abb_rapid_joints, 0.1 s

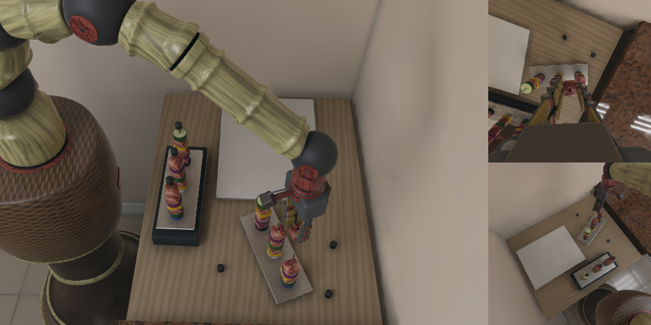R joints 27 23 38 63 1 55 -41, 634 -305 215, 1 1 -100, 23 -97 -1, 29. Torso joints 352. Base. Camera 439 -770 1138, 9 58 -81, 99 -13 1
MoveAbsJ [27.2,23.5,38.0,63.3,0.8,54.6,-40.7], vmax, fine, tool0;
g_MoveTo 29.0;
Set_torso [352.2];
Set_base [0.0,0.0,0.0];

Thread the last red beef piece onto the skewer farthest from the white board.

MoveAbsJ [29.5,24.5,37.5,62.5,0.4,54.8,-42.8], vmax, fine, tool0;
g_MoveTo 26.4;
Set_base [0.1,0.0,0.0];
